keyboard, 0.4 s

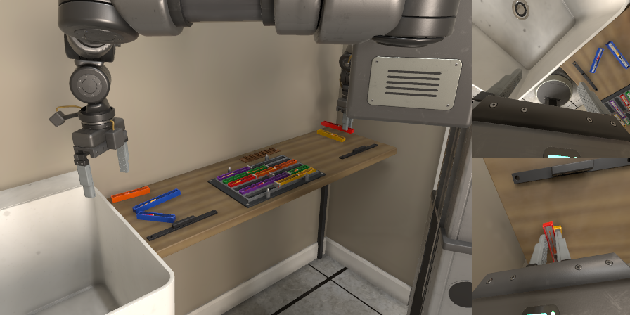R 445 538 1508, 0 100 1, -75 0 -66, 17. L -281 372 739, 0 100 0, 33 0 94, 110. Base. Camera 597, -1 41 91, 100 2 0

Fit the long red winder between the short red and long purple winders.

R> a64 r1 s63 q15 x6
